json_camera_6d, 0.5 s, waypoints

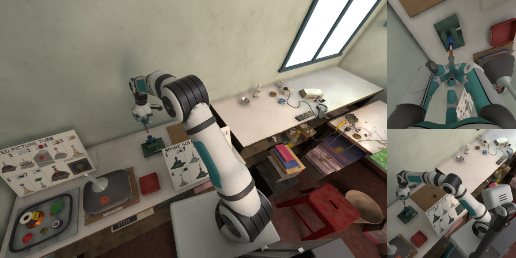R -295 -43 877, -16 64 75, -77 39 -51, 10, tips 0 -13 145, 12 -4 145, 8 11 145, -8 10 145, -12 -4 145. Base. Camera 942, 0 -63 -77
{"arm": {"position": [-0.295, -0.043, 0.877], "rotation": [0.620, 0.657, -0.429, -0.767, 0.394, -0.506], "gripper": 0.010, "thumb": [0.000, -0.013, 0.145], "index": [0.012, -0.004, 0.145], "middle": [0.008, 0.011, 0.145], "ring": [-0.008, 0.010, 0.145], "little": [-0.012, -0.004, 0.145]}, "base": [0.000, 0.000, 0.000]}

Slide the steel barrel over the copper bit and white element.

{"arm": {"position": [-0.295, -0.013, 0.913], "rotation": [0.620, 0.658, -0.428, -0.767, 0.394, -0.506], "gripper": 0.000, "thumb": [0.000, -0.009, 0.143], "index": [0.003, -0.002, 0.139], "middle": [0.004, 0.007, 0.142], "ring": [-0.003, 0.004, 0.141], "little": [-0.007, -0.003, 0.142]}, "base": [0.000, 0.000, 0.000]}
